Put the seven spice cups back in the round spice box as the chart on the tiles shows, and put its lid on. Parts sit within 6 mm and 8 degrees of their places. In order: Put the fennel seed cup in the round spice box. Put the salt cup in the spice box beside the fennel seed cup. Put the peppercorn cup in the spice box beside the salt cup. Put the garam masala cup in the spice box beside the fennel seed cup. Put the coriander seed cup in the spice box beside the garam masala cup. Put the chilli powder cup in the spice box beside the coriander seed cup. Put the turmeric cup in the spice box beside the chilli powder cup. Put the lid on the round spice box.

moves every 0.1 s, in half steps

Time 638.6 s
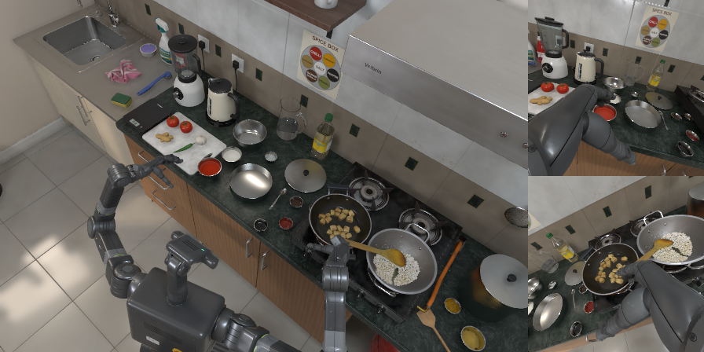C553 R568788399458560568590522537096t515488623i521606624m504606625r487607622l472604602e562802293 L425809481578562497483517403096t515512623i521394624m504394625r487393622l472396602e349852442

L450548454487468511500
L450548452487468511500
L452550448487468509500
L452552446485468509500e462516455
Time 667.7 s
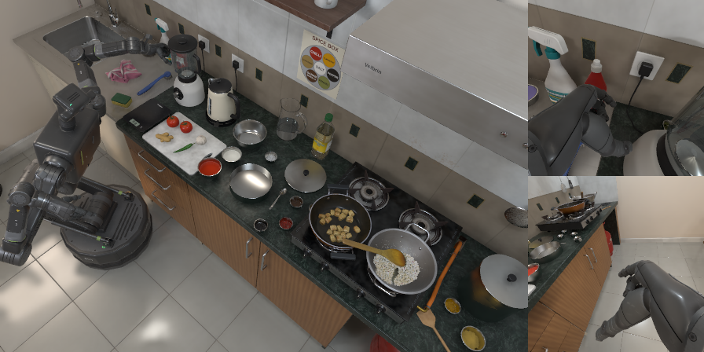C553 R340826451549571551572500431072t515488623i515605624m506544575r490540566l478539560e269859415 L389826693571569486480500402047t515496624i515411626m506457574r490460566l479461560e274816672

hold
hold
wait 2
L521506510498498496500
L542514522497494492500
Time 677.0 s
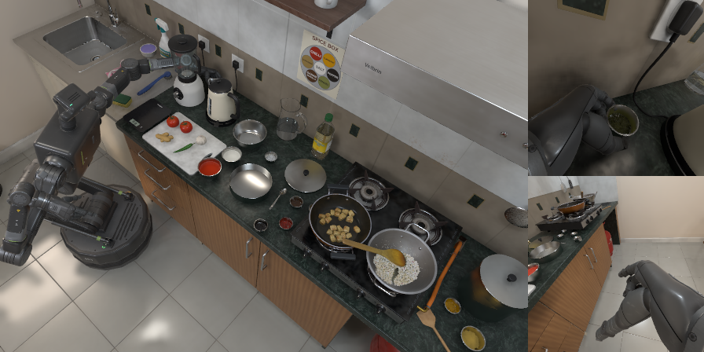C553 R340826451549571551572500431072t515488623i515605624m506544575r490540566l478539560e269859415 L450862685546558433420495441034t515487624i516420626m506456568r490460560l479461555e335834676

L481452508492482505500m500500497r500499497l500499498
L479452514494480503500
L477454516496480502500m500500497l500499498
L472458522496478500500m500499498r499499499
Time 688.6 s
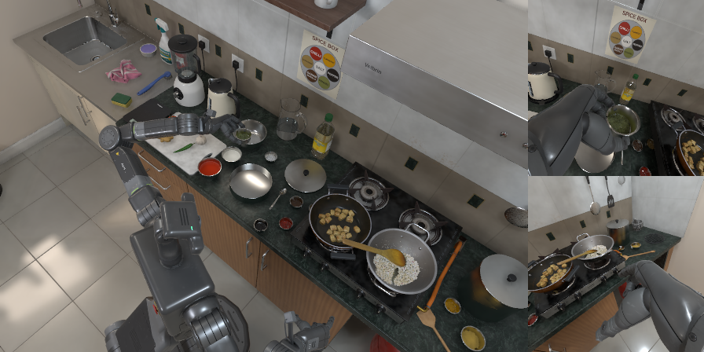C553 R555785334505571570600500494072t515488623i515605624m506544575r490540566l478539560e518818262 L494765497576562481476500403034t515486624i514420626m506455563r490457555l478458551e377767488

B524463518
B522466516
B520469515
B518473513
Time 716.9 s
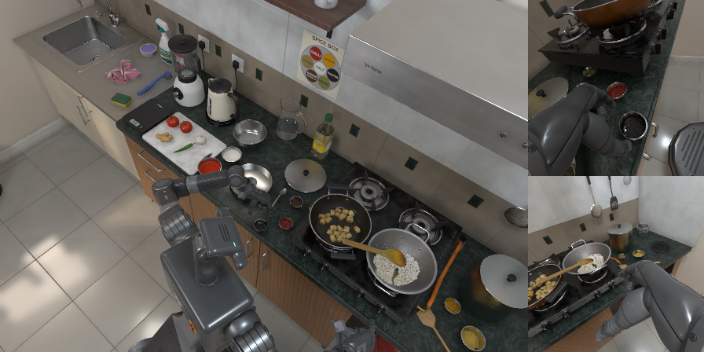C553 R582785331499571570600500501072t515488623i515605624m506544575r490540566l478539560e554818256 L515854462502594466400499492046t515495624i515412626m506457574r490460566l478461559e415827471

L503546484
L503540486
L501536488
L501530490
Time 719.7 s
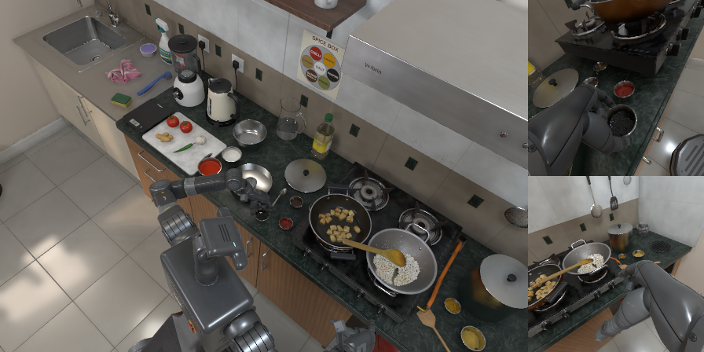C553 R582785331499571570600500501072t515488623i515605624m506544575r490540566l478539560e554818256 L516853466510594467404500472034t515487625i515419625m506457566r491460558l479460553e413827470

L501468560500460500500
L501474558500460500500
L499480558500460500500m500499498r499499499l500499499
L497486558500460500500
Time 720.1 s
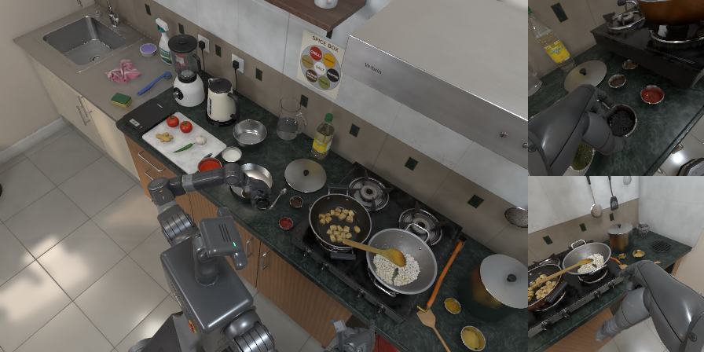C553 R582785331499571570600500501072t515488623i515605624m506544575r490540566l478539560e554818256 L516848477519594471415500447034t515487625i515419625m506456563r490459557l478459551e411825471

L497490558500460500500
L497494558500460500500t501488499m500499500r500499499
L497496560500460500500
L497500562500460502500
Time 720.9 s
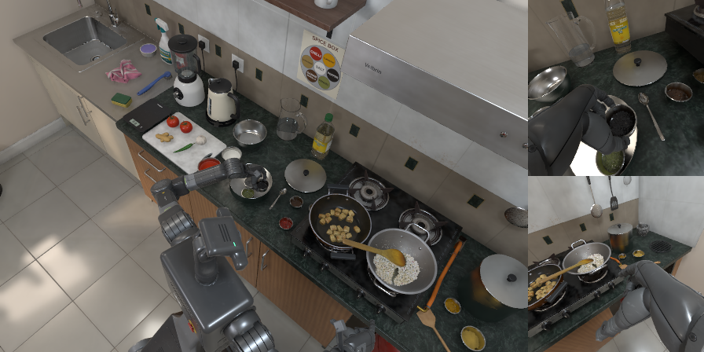C553 R582785331499571570600500501072t515488623i515605624m506544575r490540566l478539560e554818256 L515850502531594484454500411035t515487625i515419625m506455563r490458556l478458551e415828470

L498520528500486502500
L501508512500494500500
hold
hold
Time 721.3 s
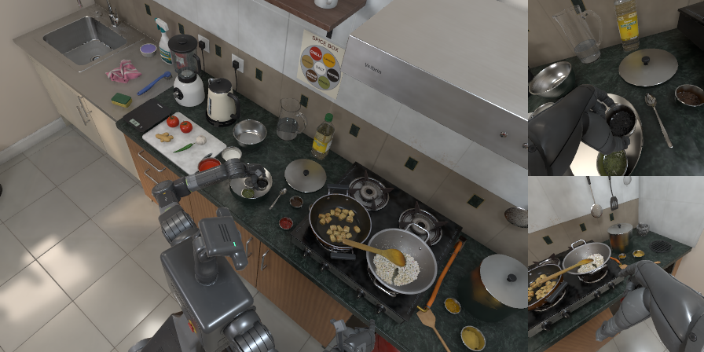C553 R582785331499571570600500501072t515488623i515605624m506544575r490540566l478539560e554818256 L515852505532594485458500409035t515487625i515419625m506455563r490458556l478458551e416829470

hold
hold
L500500500
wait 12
Lt502488499r500499500
hold
hold
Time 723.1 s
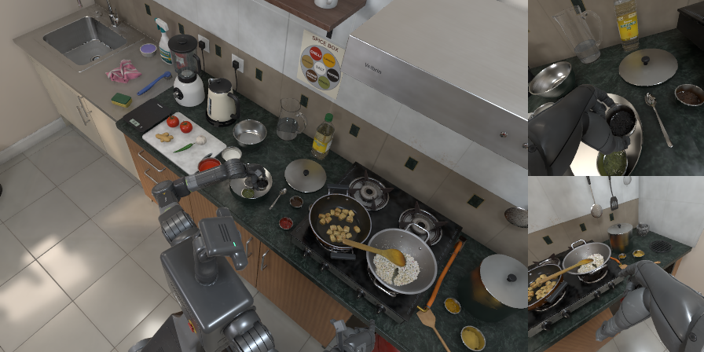C553 R582785331499571570600500501072t515488623i515605624m506544575r490540566l478539560e554818256 L515852504531594485458500409035t516487625i515419625m506455563r490457556l478458551e416829470

hold
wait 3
L502514500
L502530498500502502500
L502538498
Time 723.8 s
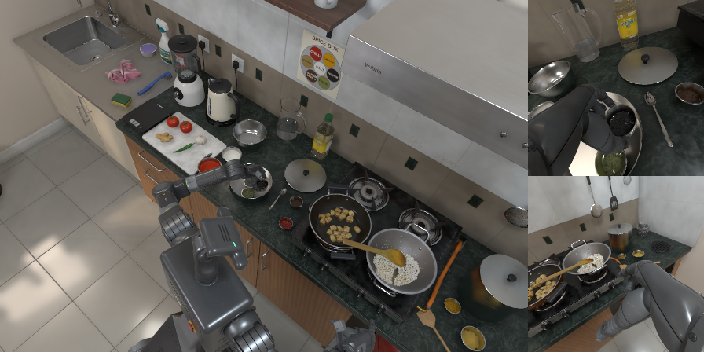C553 R582785331499571570600500501072t515488623i515605624m506544575r490540566l478539560e554818256 L515855504531594485457500410035t516487625i515419625m506455563r490457556l478458551e416830469

L502534500
L500532500
L500530500
L500526500
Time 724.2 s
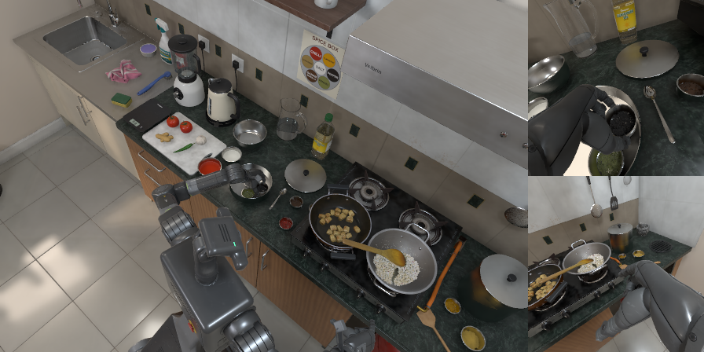C553 R582785331499571570600500501072t515488623i515605624m506544575r490540566l478539560e554818256 L515861504531594485457500410035t516487625i515419625m506455563r490457556l478458551e415832467

L500522500
L500516500
L500514502
Lt500488499
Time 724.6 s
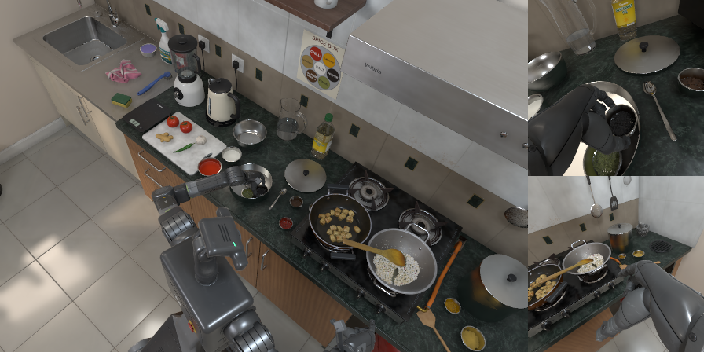C553 R582785331499571570600500501072t515488623i515605624m506544575r490540566l478539560e554818256 L515865504531594485457500410035t516487625i515419625m506455563r490457556l478458551e415834466

hold
L502500500
hold
hold
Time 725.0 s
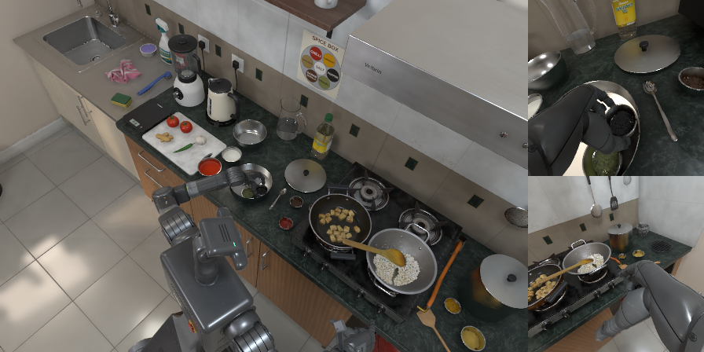C553 R582785331499571570600500501072t515488623i515605624m506544575r490540566l478539560e554818256 L515865504531594485457500410035t516487625i515419625m506455563r490457556l478458551e415834466

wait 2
Lt500494500i500505500
Lt500501500i500499500
hold
Lt500502500i500499500
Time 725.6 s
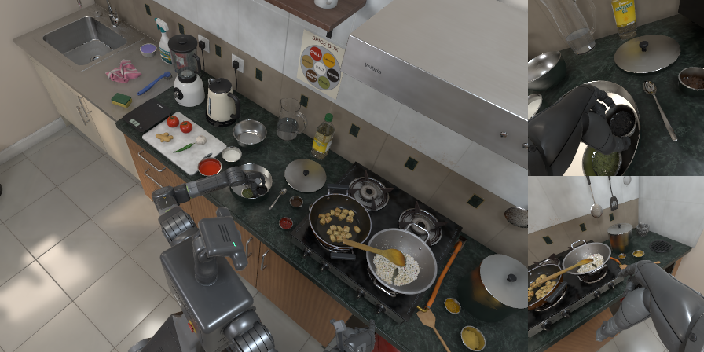C553 R582785331499571570600500501072t515488623i515605624m506544575r490540566l478539560e554818256 L515865504531594485457500410038t516489625i515417626m506455563r490457556l478458551e415834466

Lt500502500i500498500
Lt500503500i500497500
Lt500503500m500501502r500501501l500501501
Lm500501505r500502504
L500490502m500500506r500501503l501502505
L500476502m500500506r500501506l501501504
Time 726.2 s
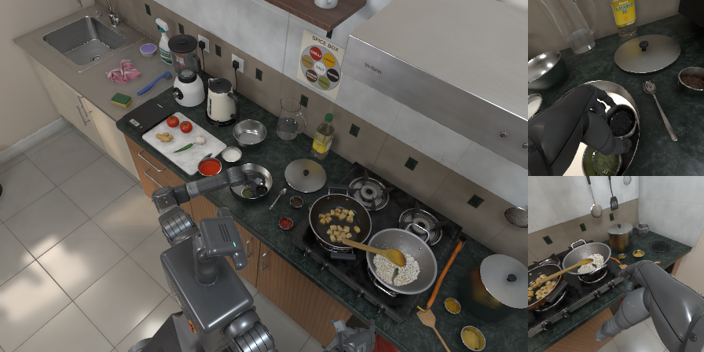C553 R582785331499571570600500501072t515488623i515605624m506544575r490540566l478539560e554818256 L515865504531594485457500410042t516492625i515415626m506456567r490459559l478460553e415834466

L502462502m500500505r500501505l501502504
L502456500m500501505r500501505l501501503
L506452497502502502500r500500502l500500502
L517452493502506504500t499499500r500500502l500500502
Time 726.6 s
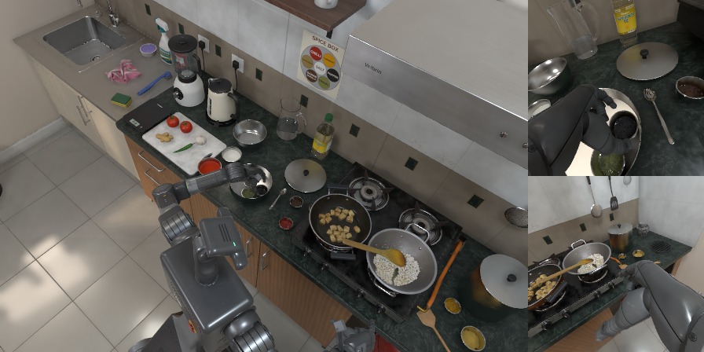C553 R582785331499571570600500501072t515488623i515605624m506544575r490540566l478539560e554818256 L515857504530594486457500410042t516492625i515415626m506457574r490460565l479461558e416831468

L541462485503514508500
L572476476507522513500l500500501
L591488467511530517500
L593492465513532517500
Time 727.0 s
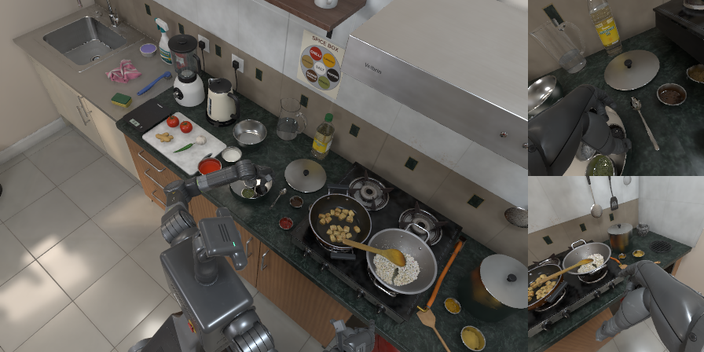C553 R582785331499571570600500501072t515488623i515605624m506544575r490540566l478539560e554818256 L527851500521597486445500417041t515492625i515415626m506457574r490460566l479461559e430831473

L589494467513534517500
L587492469515532515500
L587492469515532515500
L591490467515532513500
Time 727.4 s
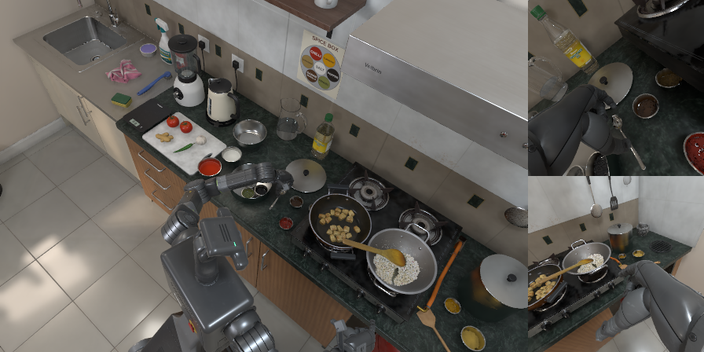C553 R582785331499571570600500501072t515488623i515605624m506544575r490540566l478539560e554818256 L544850493506600493427500431041t515492625i515415626m506457574r490460566l479461559e450831474

L583494471513526511500
L566502477511520507500
L541506485508512503500
hold
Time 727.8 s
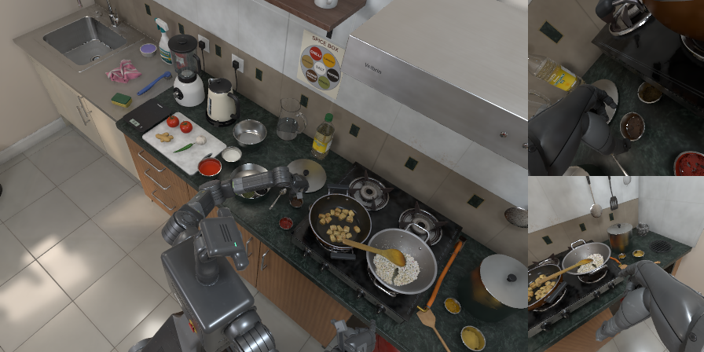C553 R583785331499571570600500501072t515488623i515605624m506544575r490540566l478539560e554818256 L558850488500600500418500443041t515492625i515415626m506457574r490460566l479461559e464829473

L502498500
hold
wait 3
L498500502
L496500502
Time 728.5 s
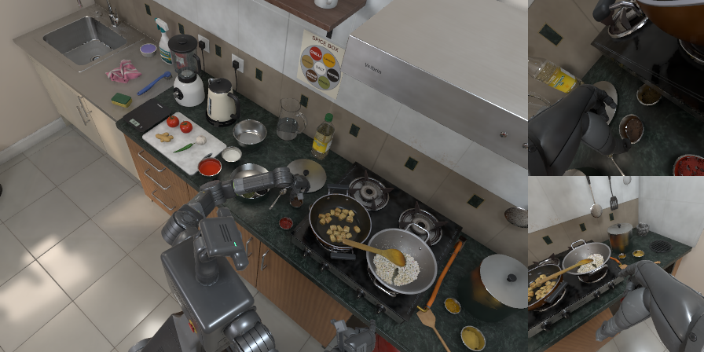C553 R582785331499571570600500501072t515488623i515605624m506544575r490540566l478539560e554818256 L558850488500600501418501443041t515492625i515415626m506457574r490460566l479461559e464829472

hold
hold
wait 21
L498518502t500504500i500496500
L498538502498500502500t500505500
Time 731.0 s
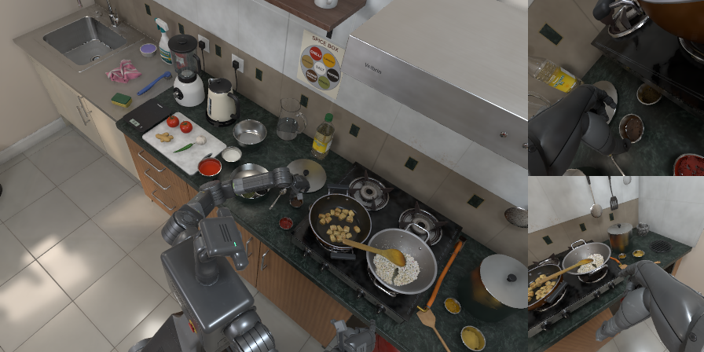C553 R582785331499571570600500501072t515488623i515605624m506544575r490540566l478539560e554818256 L558851488500600501418501443042t515492625i515414626m506457574r490460566l479461559e463829472

L498550502
L500548502
L498542502i500499500
L498536500
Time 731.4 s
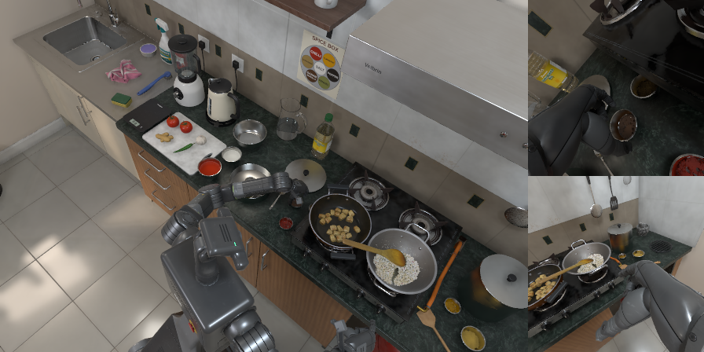C553 R582785331499571570600500501072t515488623i515605624m506544575r490540566l478539560e554818256 L558861489499600500418499443048t515496625i515411626m506457574r490460566l479461559e462833470

L498530500
L500526500
L500516502
hold
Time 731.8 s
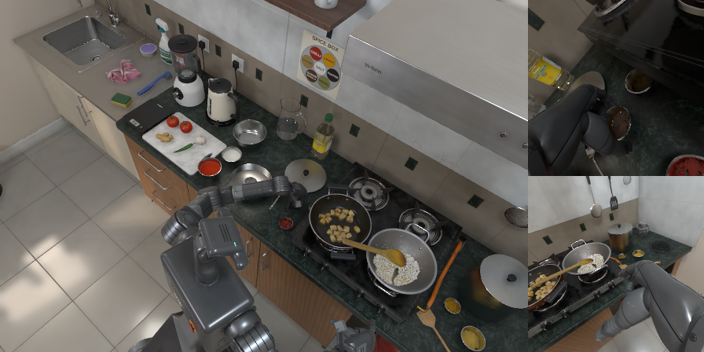C553 R582785331499571570600500501072t515488623i515605624m506544575r490540566l478539560e554818256 L558866489499600500418499443048t515496625i515410626m506457574r490460566l479461559e461835469

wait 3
Lt500501500
Lt500497500i500504500
hold
Li500504500
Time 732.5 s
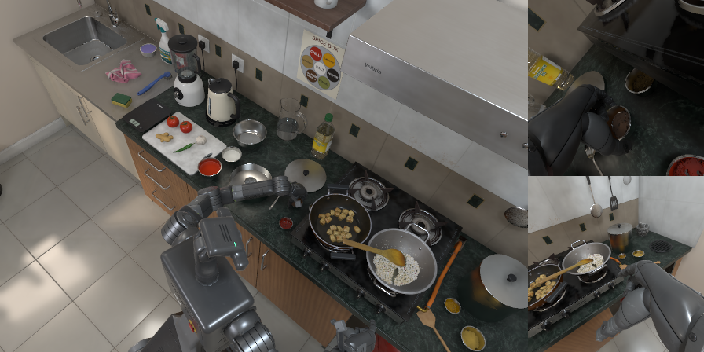C553 R582785331499571570600500501072t515488623i515605624m506544575r490540566l478539560e554818256 L558866489499600500418499443044t515494625i515414626m506457574r490460566l479461559e461835469

Lt500497500i500504500
Lt500497500i500504500
Lt500497500i500504500
Lt500497500i500505500
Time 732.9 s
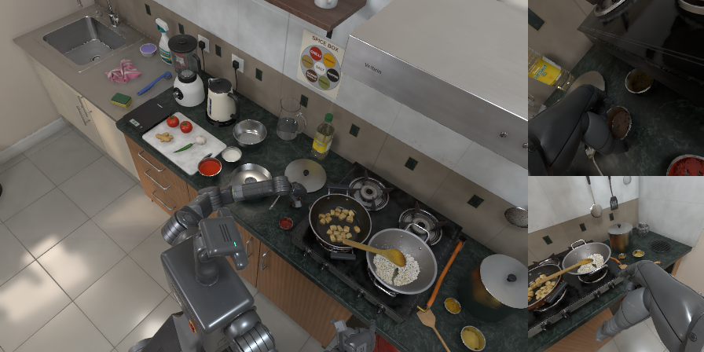C553 R582785331499571570600500501072t515488623i515605624m506544575r490540566l478539560e554818256 L558866489499600500418499443039t515491625i515418626m506457574r490460566l479461559e461835469

Lt500497500i500505500
Lt500502500i500501500
Lt501497500i501504500m500500499r500500499
Lt501491499i501508499m500500497r500500497l500499498
Lt501488499i501510499l501500497
L498488500t500489499m500500497r500500497l501499497
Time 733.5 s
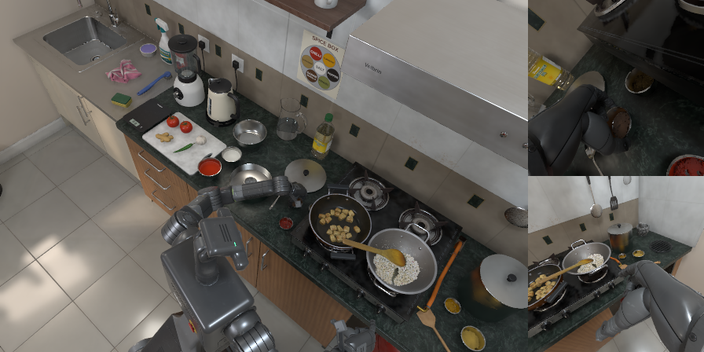C553 R582785331499571570600500501072t515488623i515605624m506544575r490540566l478539560e554818256 L558866489499600500418499443036t515490624i515421626m506457572r490460564l479461557e461835469

L498470502t500487499i501513498m500500497r500500497l501499497
L485448515500494500500m500500497r500500497
L465440533500484500500m500500497r500500497l500500498
L444440550500474500500
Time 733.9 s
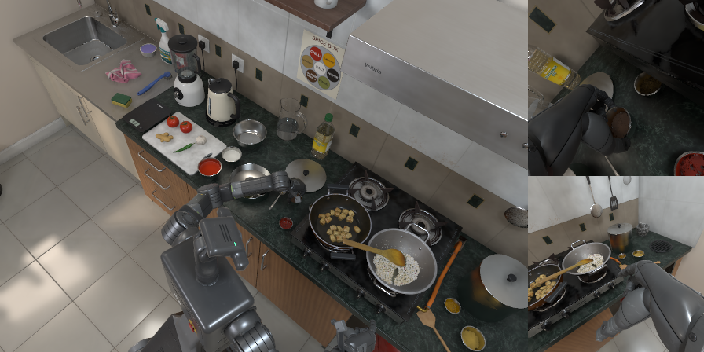C553 R582785331499571570600500501072t515488623i515605624m506544575r490540566l478539560e554818256 L555858491500600500420500440036t515490624i515422625m506456568r490460560l479460554e460832471

L429446558500466500500m500500497r500499497l500500498
L423458556500464500500e454480522
L424466550500464500500m500500497l500499498e452482518
L424472542500462500500m500499498r499499499e455486514
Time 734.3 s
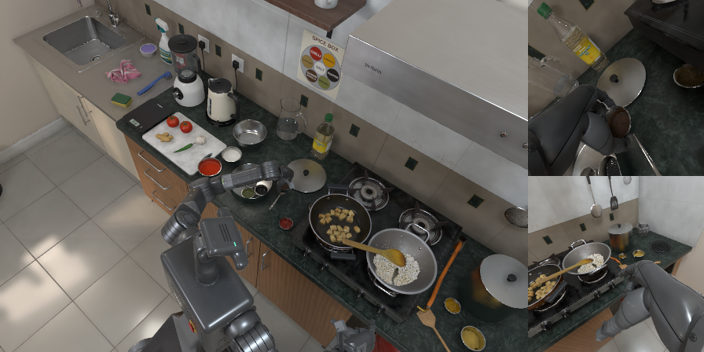C553 R582785331499571570600500501072t515488623i515605624m506544575r490540566l478539560e554818256 L541849502500600500437500422036t515490624i515422625m506456565r491459557l479460552e451828476

L425478538500462500500
L423484534500462502500
L421486530500462502500t501488499m500499499r500499499l500499499
L418490523500462502500
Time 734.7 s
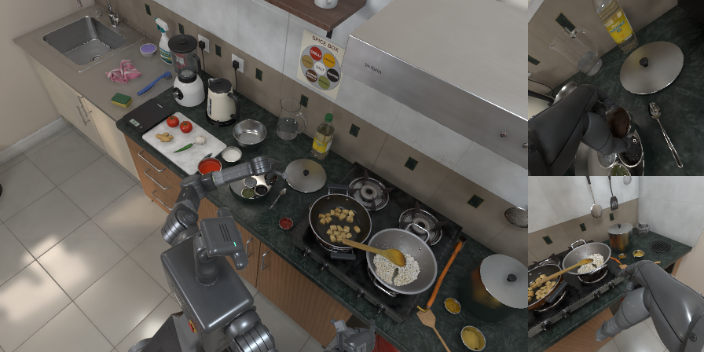C553 R582785331499571570600500501072t515488623i515605624m506544575r490540566l478539560e554818256 L525845509500600500460500408036t515490624i515422625m506455563r490458557l478459551e442827477

L414494519500462500500
L412498515500462500500
L409504509500462500500
L406512500500464502500
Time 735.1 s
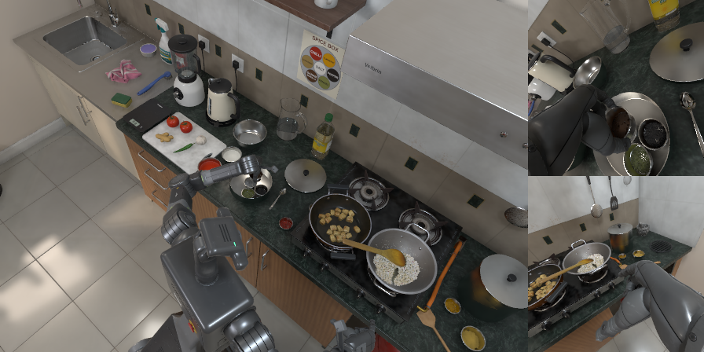C553 R582785331499571570600500501072t515488623i515605624m506544575r490540566l478539560e554818256 L508845512501600500485500401037t515490624i515422625m506455563r490458556l478458551e431826477

L402520492500464502500
L417526487500470502500e431486486
L439530487500478502500
L467522491
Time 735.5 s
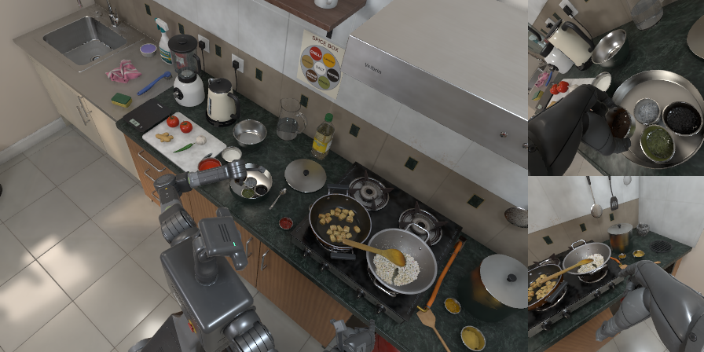C553 R582785331499571570600500501072t515488623i515605624m506544575r490540566l478539560e554818256 L491850510500600501506501400037t515490624i515422625m506455563r490458556l478458551e417823474

L488512495498496500500
hold
hold
L502498502500500502500
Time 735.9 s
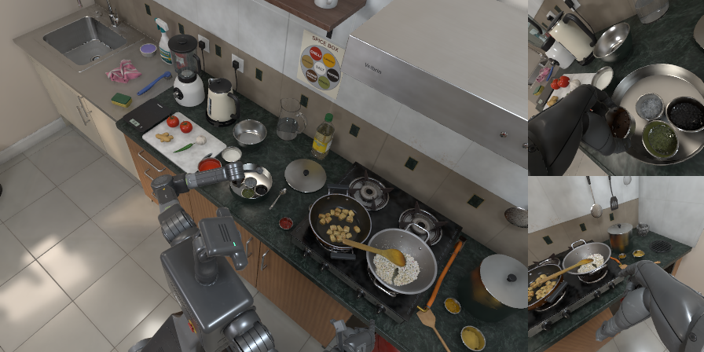C553 R582785331499571570600500501072t515488623i515605624m506544575r490540566l478539560e554818256 L489852509501600500508500400037t515490624i515422625m506455563r490458556l478458551e415823473

hold
hold
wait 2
L502500500
L504500500
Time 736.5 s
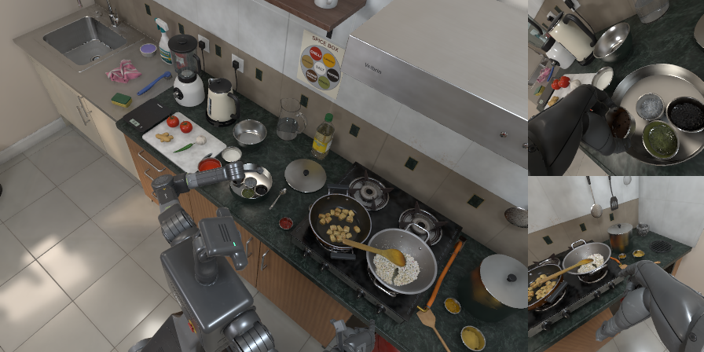C553 R582785331499571570600500501072t515488623i515605624m506544575r490540566l478539560e554818256 L489852509500600500508500400037t515490624i515422625m506455563r490458556l478458551e416824473

hold
hold
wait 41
L500516500
L500532502
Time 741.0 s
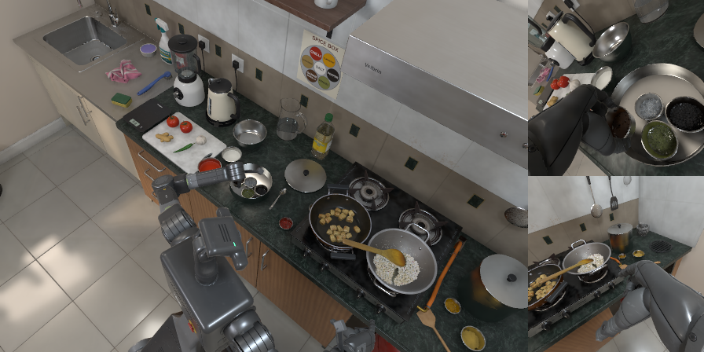C553 R582785331499571570600500501072t515488623i515605624m506544575r490540566l478539560e554818256 L489854509500600500508500400037t515490624i515422625m506455563r490458556l478458551e416824473

L500540502
L500534502
L500532500
L502530500
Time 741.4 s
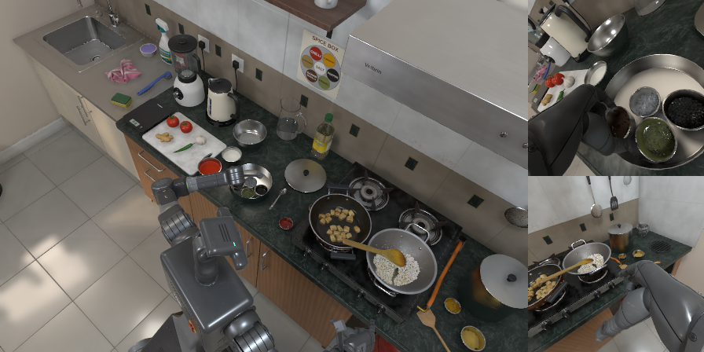C553 R582785331499571570600500501072t515488623i515605624m506544575r490540566l478539560e554818256 L489861509500600500508500400037t515490624i515422625m506455563r490458556l478458551e415826471

L500526500
L500520502
L500516502
L502514500
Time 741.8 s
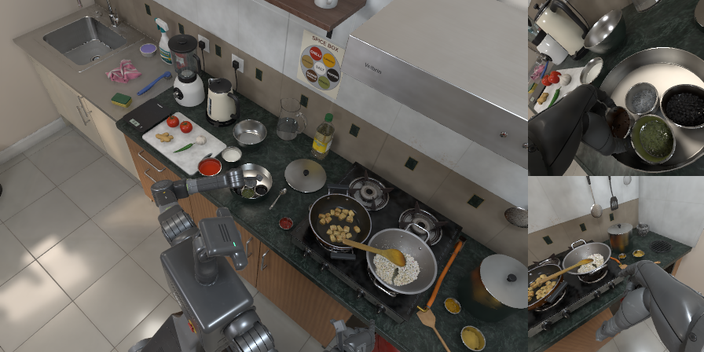C553 R582785331499571570600500501072t515488623i515605624m506544575r490540566l478539560e554818256 L489865509500600500508500400037t515490624i515422625m506455563r490458556l478458551e414828470

L502508500
hold
hold
Lt501491499i500508499
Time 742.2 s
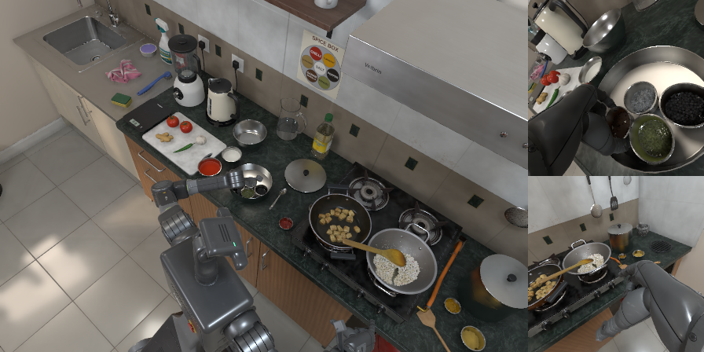C553 R582785331499571570600500501072t515488623i515605624m506544575r490540566l478539560e554818256 L489866509500600500508500400037t515490624i515422625m506455563r490458556l478458551e414828470

Lt500497500i500502500
Lt500501500i500499500
Lt500501500
Lt500502500i500499500
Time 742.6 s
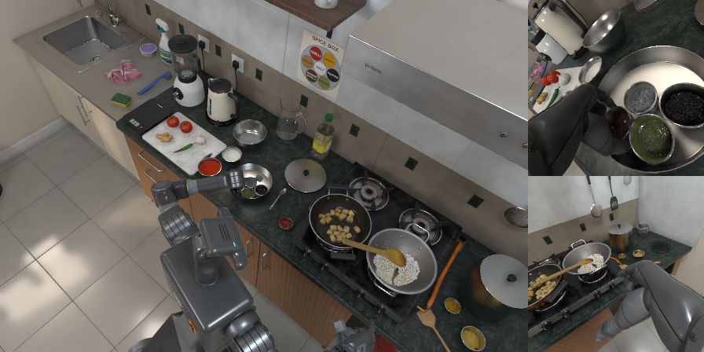C553 R582785331499571570600500501072t515488623i515605624m506544575r490540566l478539560e554818256 L489866509500600500508500400039t515492624i515420625m506455563r490458556l478458551e414828470

Lt500502500i500498500
Lt500503500i500497500
Lt500501500i500496500m500501502r500501502l500501501
L500496500t500499500m500502506r500501504l500502504
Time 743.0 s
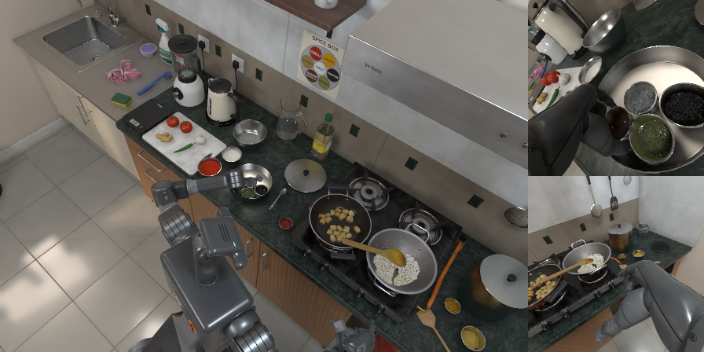C553 R582785331499571570600500501072t515488623i515605624m506544575r490540566l478539560e554818256 L489866509500600500508500400043t515494624i515416625m506455564r490458557l478459551e414828470

L500482500t500498500i500498500m500502507l501502506
L500468500m500501507r500501506l500500504
L502456502m500500505l500500502
L506452500m500499504r500501505l500500502
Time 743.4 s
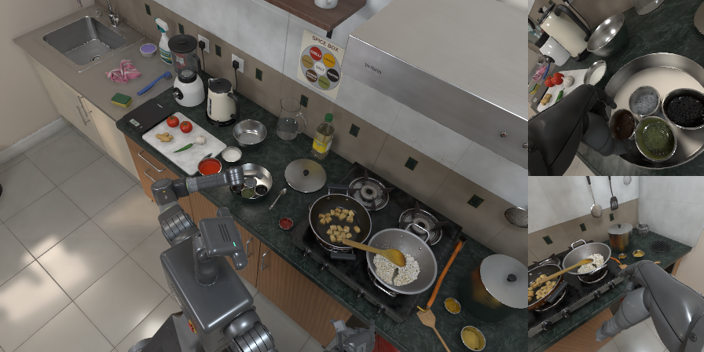C553 R582785331499571570600500501072t515488623i515605624m506544575r490540566l478539560e554818256 L489859509500600500508500400041t515492624i515415625m506457572r490460564l478460556e414827471

L520448498500504496500r500500502
L543454491501512492500r500500502
L574466484501520486500l501500501
L598482478499528482500
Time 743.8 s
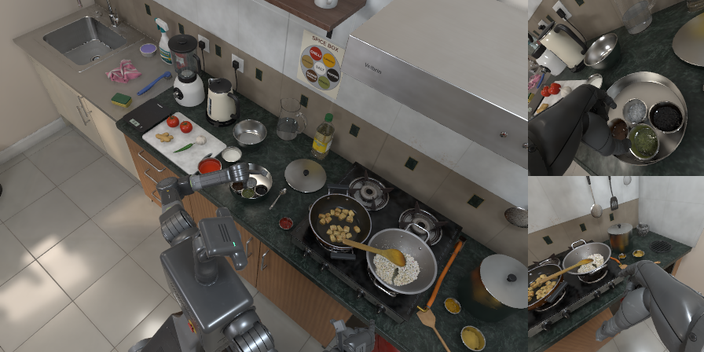C553 R582785331499571570600500501072t515488623i515605624m506544575r490540566l478539560e554818256 L500851507507600500499500400042t515492624i515415625m506456574r490460566l479460558e420827473

L608492475498532478500l500500501
L606496477498534476500l500501501e546520498
L600500478496534476500e538518497
L596500480494534475500
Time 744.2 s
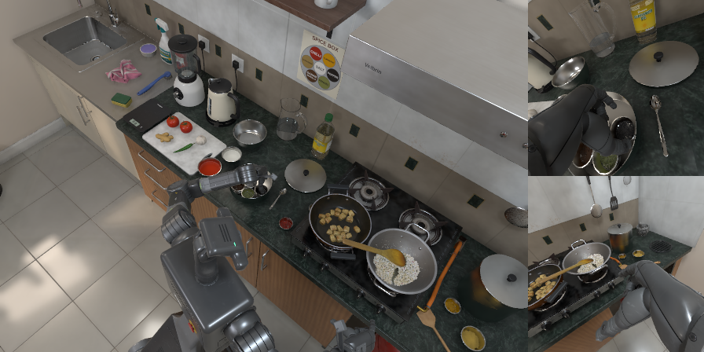C553 R582785331499571570600500501072t515488623i515605624m506544575r490540566l478539560e554818256 L521850502521598495475500403042t515492624i515415625m506456574r490460566l478461559e430831473

L594502480492534477500
L594502480492534477500
L592504481492534477500
L594504480490534477500
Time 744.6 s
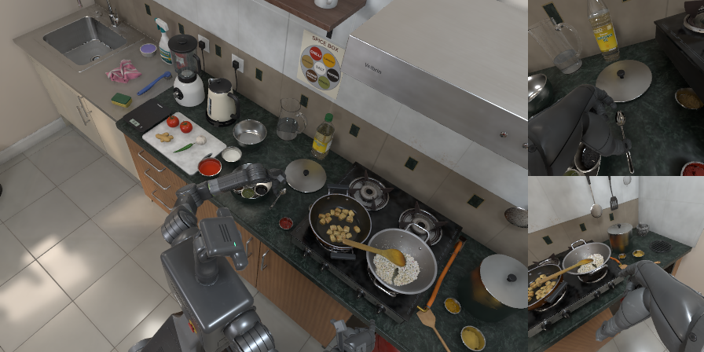C553 R582785331499571570600500501072t515488623i515605624m506544575r490540566l478539560e554818256 L541851497533593483453500412042t515492624i515415625m506456574r490460566l478461559e439835471

L596502480488534477500
L602504476486532479500
L606506475486532481500
L606510475487530483500
